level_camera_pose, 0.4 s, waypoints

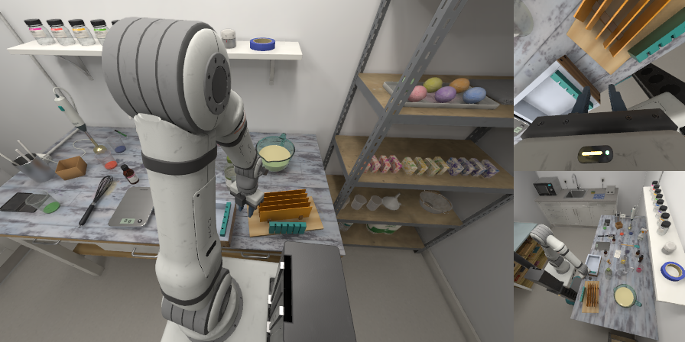R -41 616 373, -7 99 -9, 81 1 -58, 34. Base. Head -84 47. Camera 757, 0 73 68, 100 0 0
R490654343493599491581501442034 B500500500 E500500

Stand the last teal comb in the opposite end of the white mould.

R509654341494600497547500412034
